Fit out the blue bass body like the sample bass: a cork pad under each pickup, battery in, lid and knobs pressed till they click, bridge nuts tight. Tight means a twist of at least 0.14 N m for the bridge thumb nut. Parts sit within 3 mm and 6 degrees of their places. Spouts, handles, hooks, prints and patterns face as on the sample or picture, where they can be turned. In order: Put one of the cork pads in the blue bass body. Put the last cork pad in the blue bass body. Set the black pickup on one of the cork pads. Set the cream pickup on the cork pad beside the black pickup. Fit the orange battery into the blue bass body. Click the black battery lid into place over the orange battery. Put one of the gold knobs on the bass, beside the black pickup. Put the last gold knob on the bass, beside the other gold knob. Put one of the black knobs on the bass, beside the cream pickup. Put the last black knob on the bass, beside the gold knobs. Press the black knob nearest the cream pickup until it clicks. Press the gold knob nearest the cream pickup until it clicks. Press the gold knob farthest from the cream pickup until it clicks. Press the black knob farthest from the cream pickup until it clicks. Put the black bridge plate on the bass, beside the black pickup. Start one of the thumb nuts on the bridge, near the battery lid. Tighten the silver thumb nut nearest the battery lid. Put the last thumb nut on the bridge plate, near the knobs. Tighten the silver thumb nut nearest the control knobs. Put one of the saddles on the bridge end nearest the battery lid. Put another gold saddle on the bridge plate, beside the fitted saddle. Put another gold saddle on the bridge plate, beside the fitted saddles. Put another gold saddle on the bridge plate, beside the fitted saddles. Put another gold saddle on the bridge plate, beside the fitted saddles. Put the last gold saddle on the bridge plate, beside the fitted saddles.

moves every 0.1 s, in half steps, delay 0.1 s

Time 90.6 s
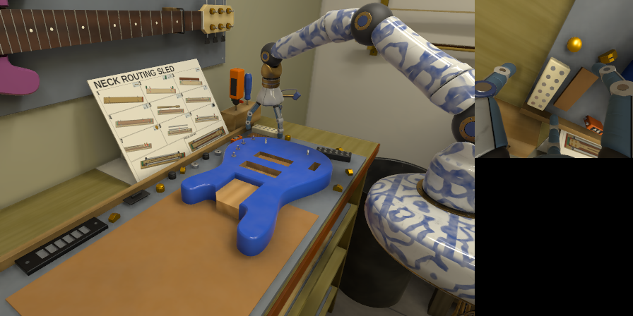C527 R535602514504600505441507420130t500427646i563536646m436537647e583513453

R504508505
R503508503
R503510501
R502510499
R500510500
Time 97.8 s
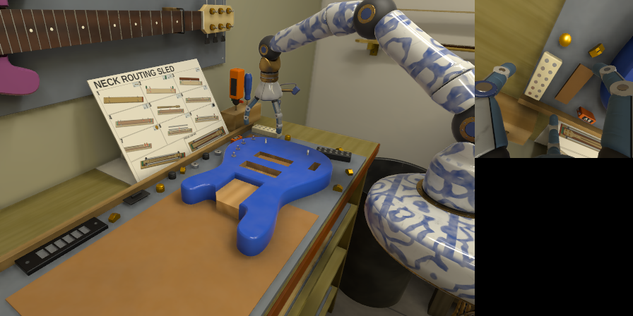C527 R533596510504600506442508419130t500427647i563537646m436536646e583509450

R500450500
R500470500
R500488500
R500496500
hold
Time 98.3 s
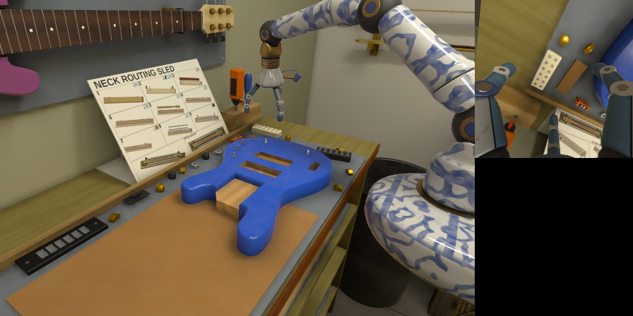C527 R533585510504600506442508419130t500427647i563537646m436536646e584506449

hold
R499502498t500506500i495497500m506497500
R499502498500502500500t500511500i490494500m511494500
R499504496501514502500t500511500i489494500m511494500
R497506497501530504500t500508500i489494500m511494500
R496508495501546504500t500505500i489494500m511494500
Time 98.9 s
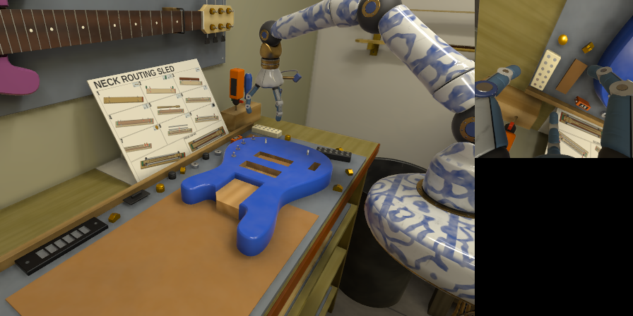C527 R533586510504600506438507422111t500436647i555532646m445531646e584505448

R495512493499556504500t500504500i489493500m511494500
R495512491499566504500t500505500i489493500m511494500
R495512493501574504500t500507500i490494497m511494496
R495512491501580504500t500509500i490494493m510494493
R495512493500584506500t500509500i494497496m506496494
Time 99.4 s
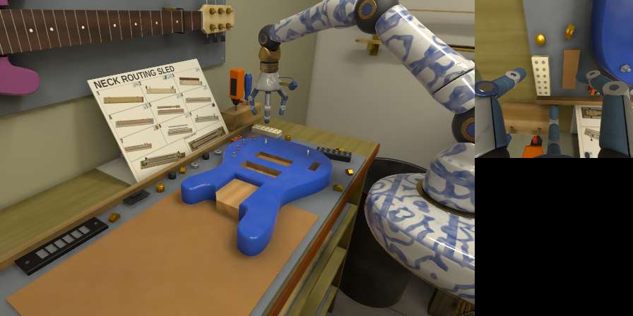C527 R531589508503600505406505467082t500444647i540523646m461523646e581506447

R494512494500588506500t500509500i495497494m504498495
R495512493501592504500t500511494
R495512493501592504500t500510494i499500500m501500500
R495512493499594504500t500504500i495497498m505497498
R495512493499594504500t500500499i500500499m500500499
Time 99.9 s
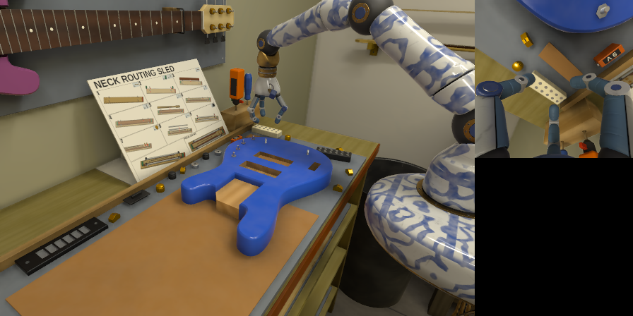C527 R530592506502600503412500548060t500460642i532518639m468519638e577506444

R495512493499592504500t500502496i501500500m499500500
R495514493499592504500t500504497i499499500m501499500
R496514495499590503500t500502497i501501500m499500500
R496514495499584503500
R496512495501580502500t500500498
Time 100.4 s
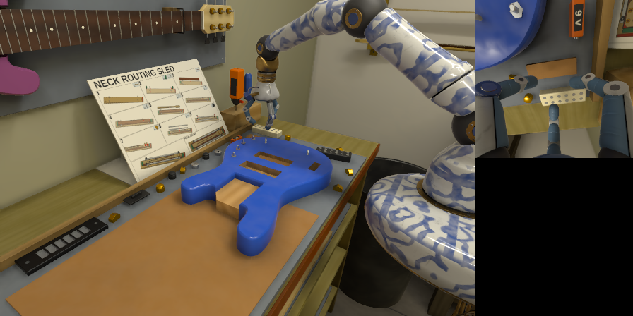C527 R528596504501600501481499598055t500463640i530517638m470517638e573508441

R498512494501574502500m499501500
R498514494498570501500
R498514494498562501500
R497514497500550500500
R499510498501530502500
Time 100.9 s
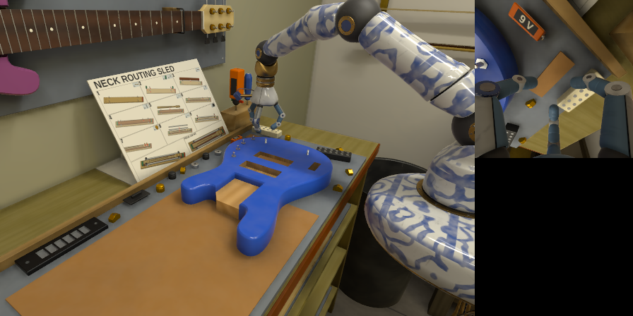C527 R527600503500600500547500588057t500464638i531519638m469518638e569510439

R499508498
R500506500500502500500
R500506500
R500508500
R500512500
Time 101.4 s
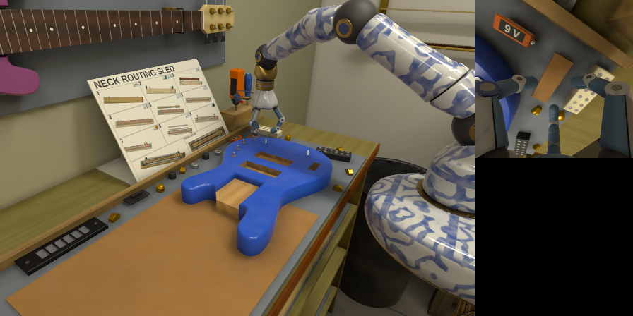C527 R527602503500600500559500581057t500464638i531519638m469518638e568511438

R500512500
R500508500
hold
hold
hold
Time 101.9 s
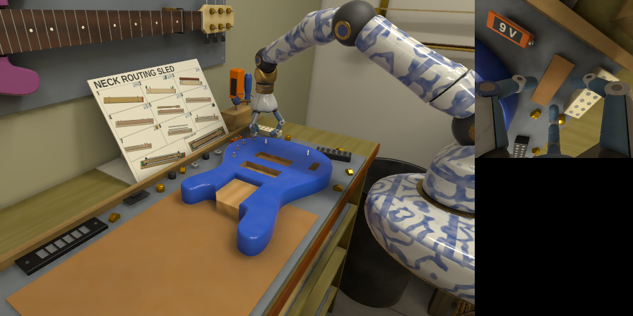C527 R527605503500600500559500581057t500464638i531519638m469518638e567512439

R502502499
R502506499500498500500
R502508499500496500500
R502510499
R500508500
R500508500
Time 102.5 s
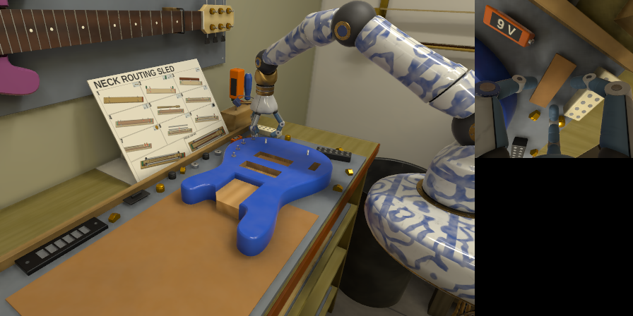C527 R528607502500600500557500582057t500464638i531519638m469518638e567512439

R500508500
R499508498
R499506498
R500506500
hold
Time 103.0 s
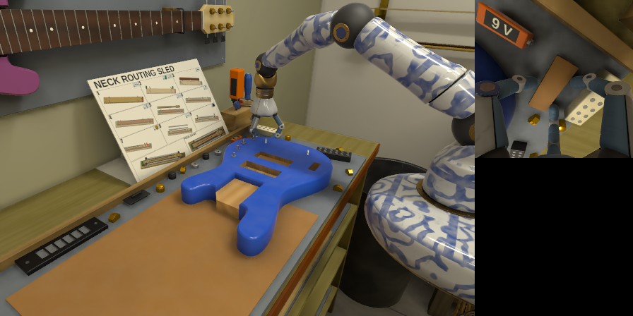C527 R527609502500600500557500582057t500464638i531519638m469518638e567513439

R502504499
hold
R500504500
R500500500
hold
hold
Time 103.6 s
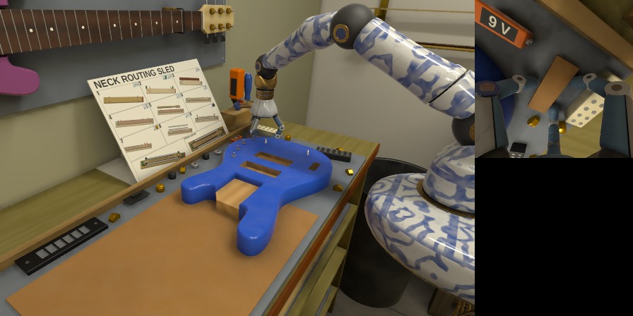C527 R527610502500600500557500582057t500464638i531519638m469518638e567513440

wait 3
R500502500t500503497i496497495m504497495
R500506500t500505495
R500506500m504498495
Rt500502498i497498498m504498498
R500500500t500497503i496498499
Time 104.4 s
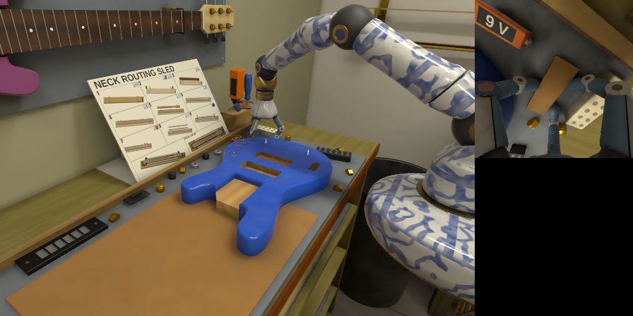C527 R527610502500600500557500582049t500467634i528516633m472516633e567514440

Rm504497500
Ri496497499m504497500
R500502500i495497500m504497500
Rm504497500
Ri496497500m504497500
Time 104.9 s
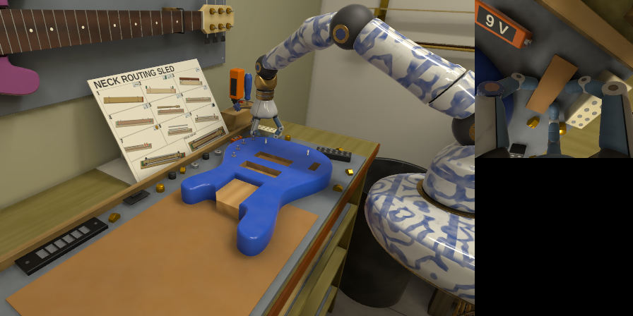C527 R528610502500600500557500582043t500465636i523514633m477514633e567514440

Ri495497499m505497499
Ri495496499m500499499
Ri498498499
Rt500506496i498498498m503497498
Rt500508495i496496497m506496497
Rt500510495i494494496m508494496
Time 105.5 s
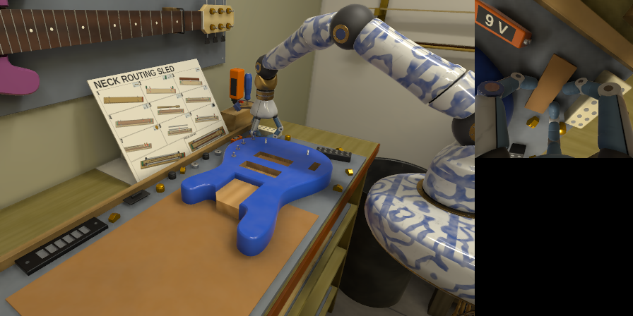C527 R528610502499600500557500582039t500464636i519513633m479513632e567514440

Ri494494496
Rt500508497
hold
R500500500
R500494500
R500484500
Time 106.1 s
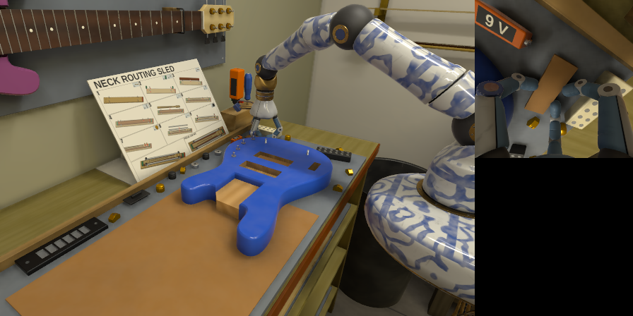C527 R527610502500600500557500582036t500466634i517513632m483513632e567514440

R500476500
R500470500
R500454500
R500438494
R497436467
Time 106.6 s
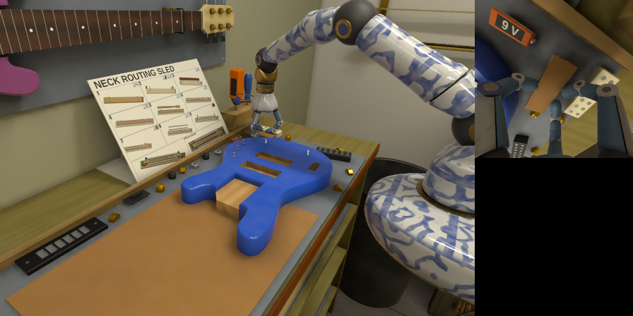C527 R527603502500600500557500582033t500466634i515513631m485513631e568510438

R495444438
R492466407
R492488388
R491498380
R490500378
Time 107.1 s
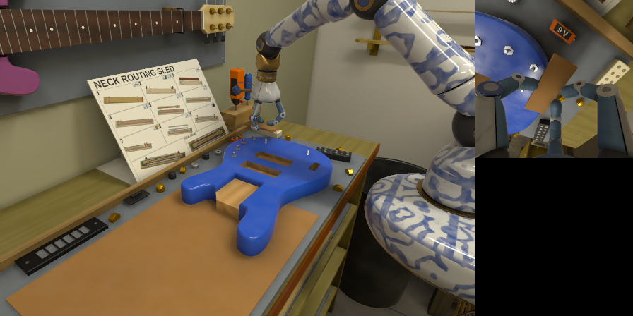C527 R526592487499600501557500582033t500466634i515513631m485513631e571496424

R489500376
R490498378
R490498383
R490498391
R493500409497498499500
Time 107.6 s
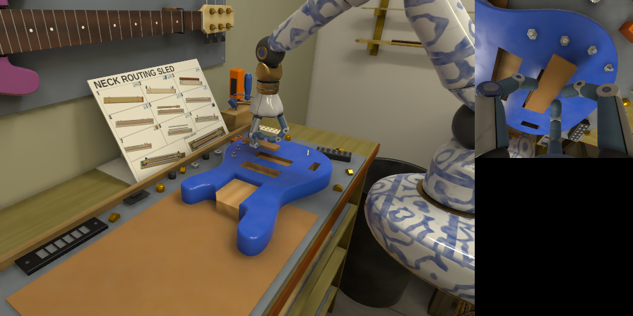C527 R523592453499600501557500582033t500466634i515513631m485513631e575485406

R495500427
R496506455
R498512475
R498516490i499494498m502493498
R499516498
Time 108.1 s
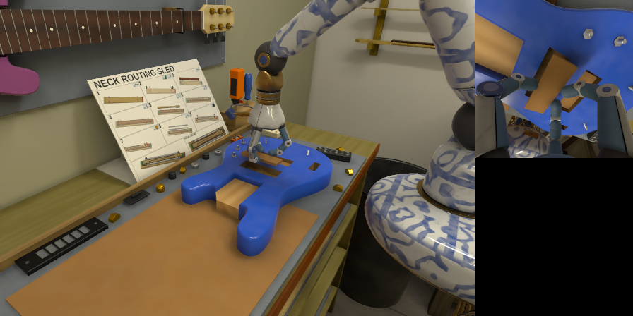C527 R521593433500600500557500582033t500466634i515513631m485513631e576482398

R501512502
R501506502
R500502500
hold
R500500500
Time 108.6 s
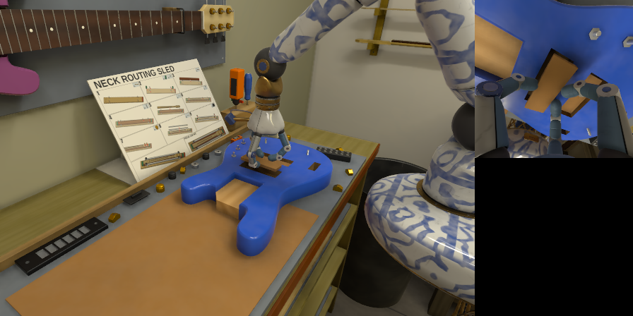C527 R521596433500600500557500582033t500465634i515513631m485513632e575483399

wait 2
R499504498
R499508496
R501510496498502501500
R501510496
R499508498
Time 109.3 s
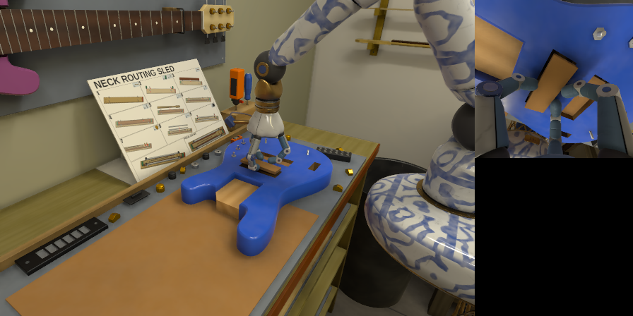C527 R521598432500600499557501582033t500465634i515513631m485513632e574484399

R499506498i500493498m501493497
hold
hold
hold
Rt500505498i500497499m500497499
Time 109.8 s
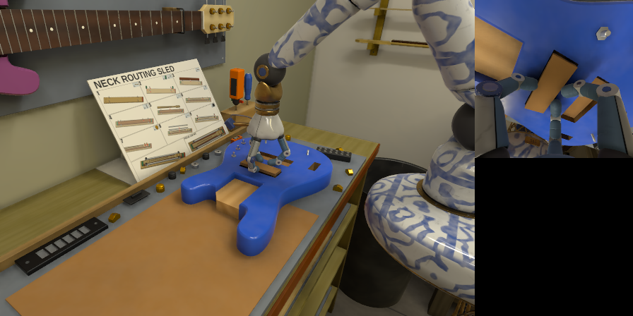C527 R521599432500600499557501582033t500465634i515512631m485513631e574484399

R500498500t500501500i500501500m500500501
Rt500499501i501501500m499501500
Ri502501500m498501500
Rt500497503i503501500m497501500
Rt500496504i503501500m497501500
Rt500494508i511505504m489505503
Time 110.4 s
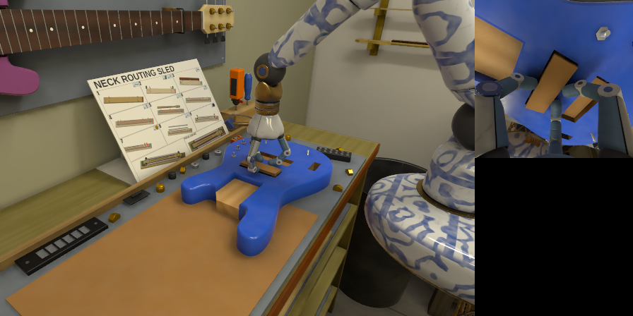C527 R521599432500600499557501582036t500464635i516514631m484514631e574484399

Rt500496506i512504506m487505505
Rt500495505i511503505m488503505
Rt500494503
Rt500498499
Ri502500501
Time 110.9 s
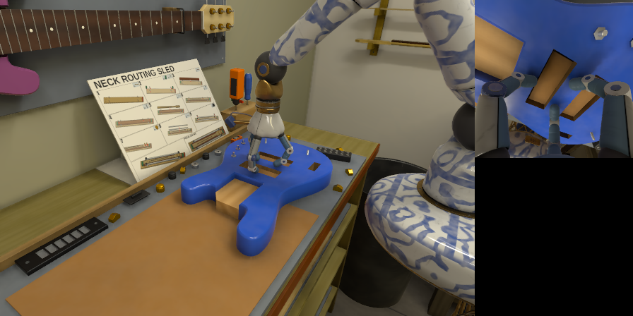C527 R521598432499600498557502582055t500462641i529518636m471518636e574484399

R500506500t500498498
R500500500
R500496500
R500490500t500499501
R500486500t500501502
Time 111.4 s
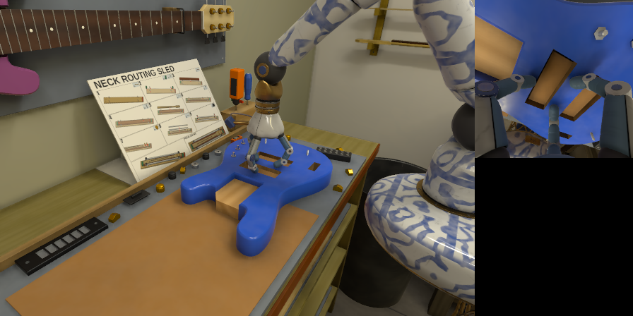C527 R521598432499600499557501582058t500461638i531518638m469518637e574484399

R500484500t500502501
R500476500t500503499
R500462500t500503498
R500456500t500502498
R500460500
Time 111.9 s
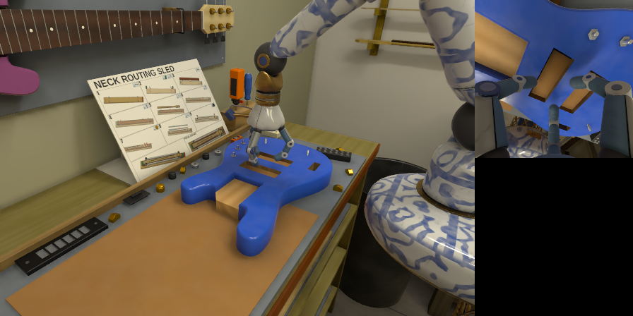C527 R521593432500600499557501582056t500463639i531518638m469518637e577482398

R500472500
hold
hold
hold
Rt500498501i502501501m498501502
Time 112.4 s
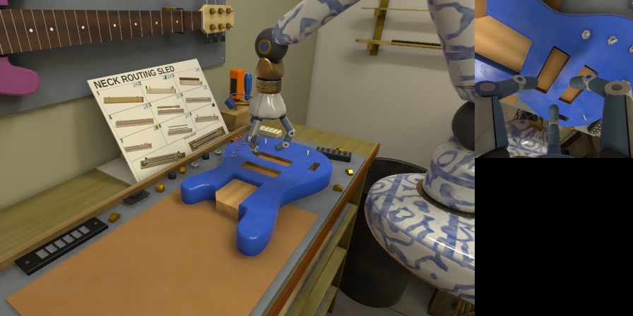C527 R521586432500600499557501582055t500464637i531518638m469518637e580480397

Rt500487507i511506507m489506507
Rt500471511i525515511m475514511
Rt500461508i532519508m467519508
Ri529517503m471517503
Ri518511498m482511498
Rt500492498m492505498
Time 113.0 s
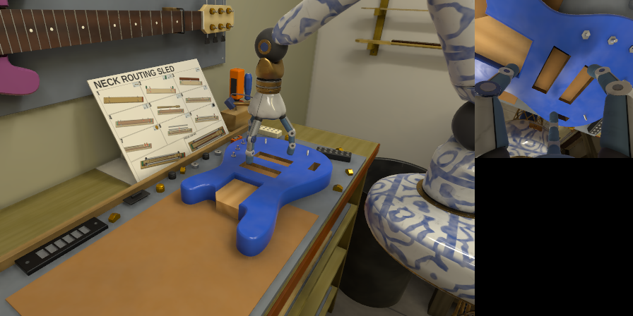C527 R521586432500600499557501582129t500426648i562536648m437536648e580480397

Rt500495499
hold
R501500502t500505500i497498500m503498500
R509500507t500515500i492495500m508495500
R520498514500498500500t500512500i489493500m511494500
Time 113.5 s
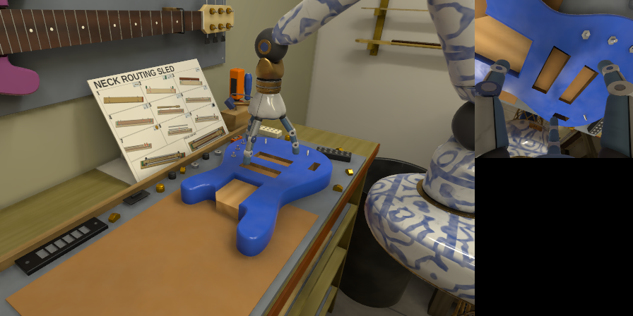C527 R521586432500600499557501582142t500418647i571541646m430541646e580480397

R537498525500496500500t500509500i490494500m510494500
R553500534500496500500t500505500i490494500m510494500
R569500545500494500500t500505500i490494500m510494500
R582498556500492500500t500505500i490494500m510494500
R590498561502492499500t500506500i490494500m510494500
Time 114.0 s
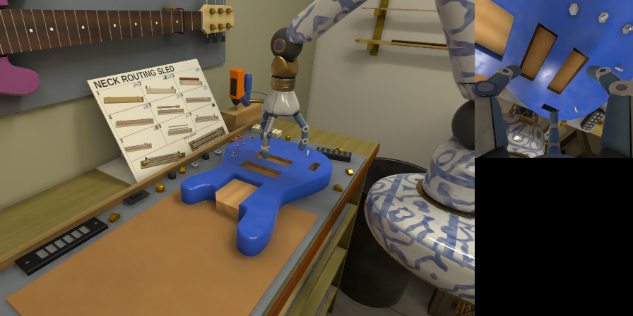C527 R533586439499600499554501584111t500435647i554531647m446531647e586477400

R595500563501490497500t500507500i490494500m510494500
R593500562501490497500t500508500i490494500m510494500
R593500564501490497500t500508500i490494500m510494500
R594504562499490498500t500508500i496498500m504498500
R593508562500490500500t500508500i496498500m504498500
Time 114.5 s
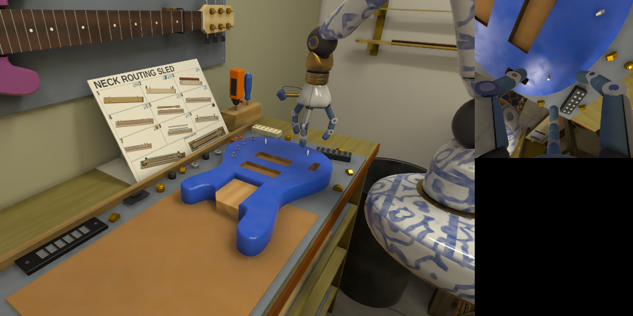C527 R558586456500600499546501589082t500445647i540523647m460523647e597473405

R587518560502492499500t500509500i497499500
R578530553501494497500t500500499i498499500
R561540540501494497500t500504499i492495499m508495499
R539544526t500503500i499499500m501499500
R520538514t500505500
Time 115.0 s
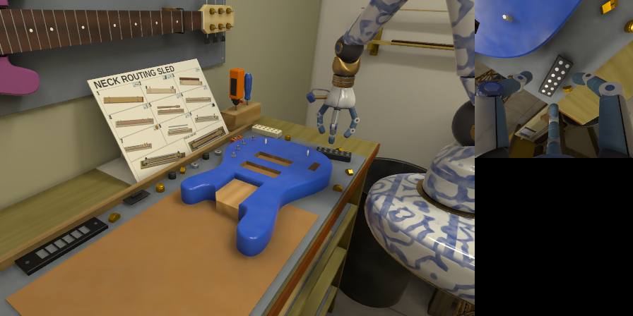C527 R579591470500600499540501592071t500453647i536521647m464521647e599475414

R508528505t500501500i502501500m498501500
R503520501t500503500
R500516500
R500512500
R500508500
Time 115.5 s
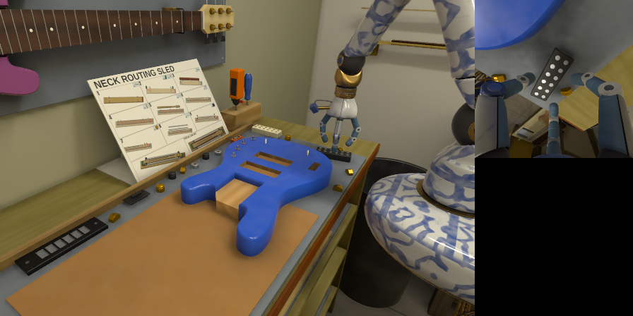C527 R583600473500600500539500592065t500459647i534520646m466520646e596478419

hold
hold
hold
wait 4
R497504499
R497512497500498500500
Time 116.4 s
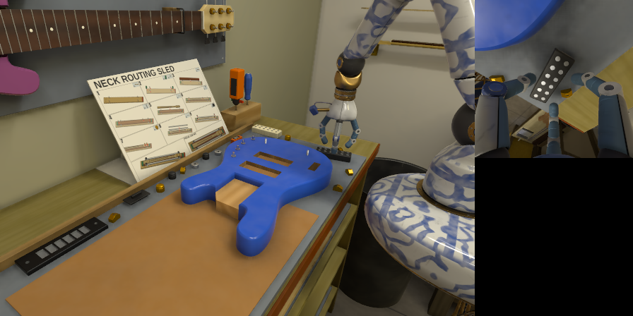C527 R583601473500600500539500592064t500460647i534520646m466520646e595478420

R497520499
R498522501
R500518500
hold
R500502500
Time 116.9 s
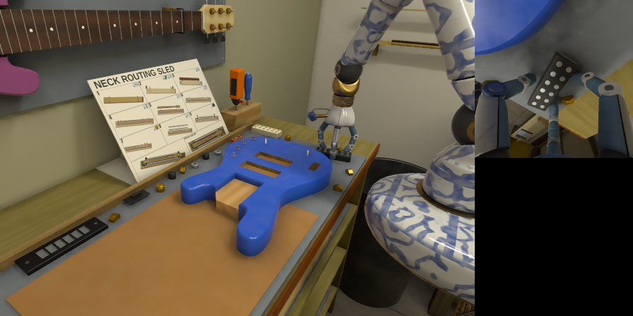C527 R582606472500600500538500592064t500460647i534520646m466520646e593480422

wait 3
Rt500503500i498499500m502499500
Rt500508500i493496500m507496500
Rt500512500i490494500m510494500
Rt500502500i498499500m502499500
Rt500505498i493496498m507496498
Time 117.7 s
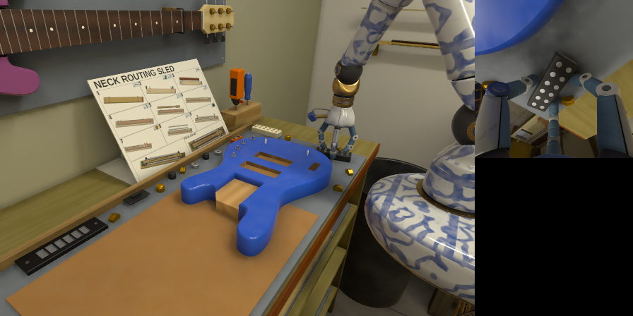C527 R582606473500600500538500592053t500466647i530517647m470517647e593480423

Rt500511496i487492495m513492495
Rt500515495i482489493m518489493
R500494500i486490494m514490494
R500488500t500518494i487489494m514488494
R500480500t500519494i491489496m511488495
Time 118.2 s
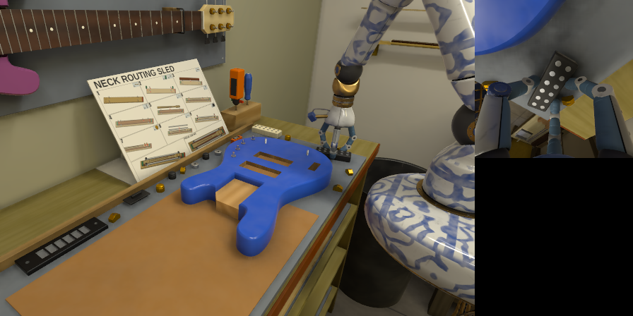C527 R582606473500600500538500592042t500467646i522515644m477516645e593480422

R499472498m510487495
R494454496500502500500t500517495i492488496
R482440492
R458436479500506500500m509486494
R432444465500510500500
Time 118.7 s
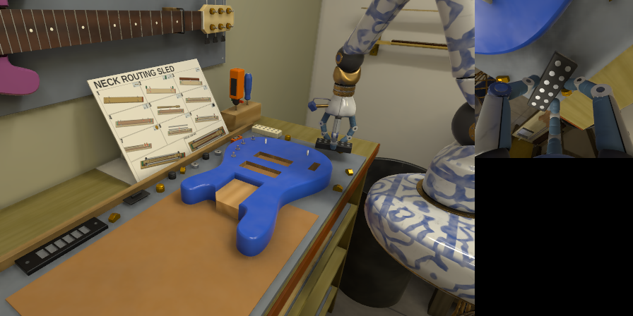C527 R581598472500600500539500592042t500467647i521515645m478515645e597476416

R412464455500512500500t500518494i493488496m508486495
R401484451500512500500
R396496448498512501500
R398500447498512501500i494487496m508486495
R401500449501512502500
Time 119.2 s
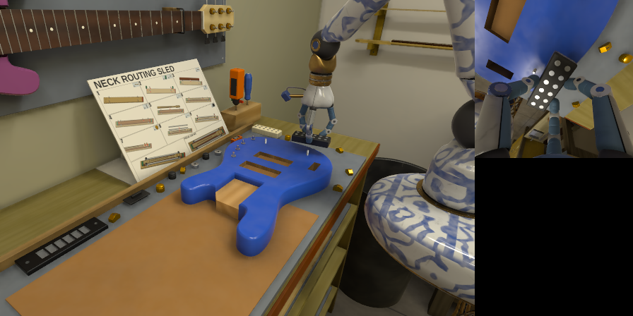C527 R557588460501600500549500587042t500466647i521514645m477514645e593475407

R408500452501512502500
R423502458499508503500i495488496m506485495
R437504467499504503500
R458506479
R476508487t500520493i496487496
